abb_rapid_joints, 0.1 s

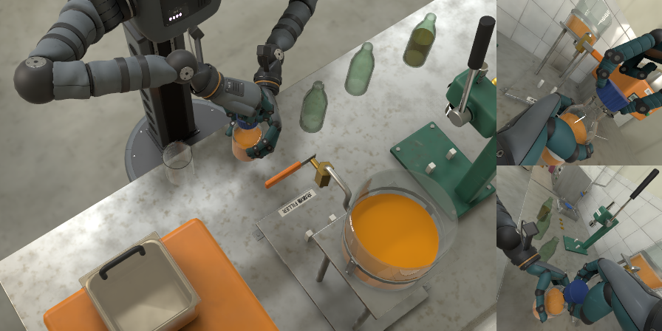R joints 126 46 -116 129 -96 39 -146, 384 -27 1058, 11 5 -99, 57 81 10, 38, tips 15 20 124, 24 72 125, 6 73 125, -10 43 56, -22 42 51. L joints 13 41 -53 124 -16 -24 133, 391 -42 959, 17 -96 -21, -99 -17 1, 49, tips 15 -9 124, 21 -72 125, 4 -74 125, -12 -77 121, -27 -80 109. Torso joints 743. Camera 948 -432 2271, -35 25 -90, 57 82 1
T_ROB_R: MoveAbsJ [126.2,45.7,-115.9,128.8,-96.1,38.9,-145.9], vmax, fine, tool0;
T_ROB_R: g_MoveTo 37.9;
T_ROB_R: Set_thumb [14.8,19.5,124.1];
T_ROB_R: Set_index [23.6,71.9,125.0];
T_ROB_R: Set_middle [5.9,73.0,125.1];
T_ROB_R: Set_ring [-9.9,43.1,55.6];
T_ROB_R: Set_little [-21.7,41.8,51.0];
T_ROB_L: MoveAbsJ [12.6,40.6,-53.4,124.4,-16.1,-24.2,133.4], vmax, fine, tool0;
T_ROB_L: g_MoveTo 49.2;
T_ROB_L: Set_thumb [15.1,-8.5,123.7];
T_ROB_L: Set_index [20.7,-72.0,124.6];
T_ROB_L: Set_middle [3.6,-73.5,124.6];
T_ROB_L: Set_ring [-11.8,-77.1,121.4];
T_ROB_L: Set_little [-27.2,-80.2,108.9];
Set_torso [743.5];

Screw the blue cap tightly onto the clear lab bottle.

T_ROB_R: MoveAbsJ [122.7,49.4,-117.4,134.9,-114.3,36.5,-135.2], vmax, fine, tool0;
T_ROB_R: g_MoveTo 23.2;
T_ROB_R: Set_thumb [17.9,52.9,113.5];
T_ROB_R: Set_index [21.8,55.7,120.9];
T_ROB_R: Set_middle [5.4,56.0,119.2];
T_ROB_R: Set_ring [-10.2,42.6,55.7];
T_ROB_R: Set_little [-21.1,41.2,51.5];
T_ROB_L: MoveAbsJ [12.8,40.8,-53.5,124.6,-15.9,-24.5,133.3], vmax, fine, tool0;
T_ROB_L: g_MoveTo 34.7;
T_ROB_L: Set_thumb [15.5,-42.5,118.8];
T_ROB_L: Set_index [20.3,-52.4,119.5];
T_ROB_L: Set_middle [4.4,-59.3,119.4];
T_ROB_L: Set_ring [-11.6,-70.2,119.8];
T_ROB_L: Set_little [-26.6,-77.6,109.0];
